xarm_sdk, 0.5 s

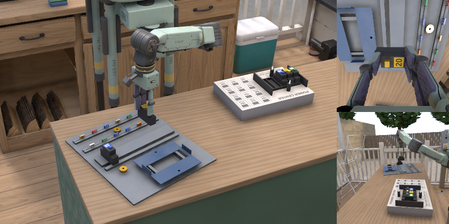R 678 -210 1032, 0 0 -100, -97 -25 0, 44. Base. Camera 2031 -745 2005, -75 34 -56, 41 91 2
arm.set_servo_cartesian([678.2, -210.3, 1031.7, -179.8, -0.3, -75.7])
arm.set_gripper_position(313)
base.move(0.0, 0.0, 0.0)

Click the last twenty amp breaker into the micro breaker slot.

arm.set_servo_cartesian([656.2, -85.9, 1046.1, -179.6, 0.3, -78.6])
arm.set_gripper_position(246)
base.move(-0.1, 0.1, 0.0)
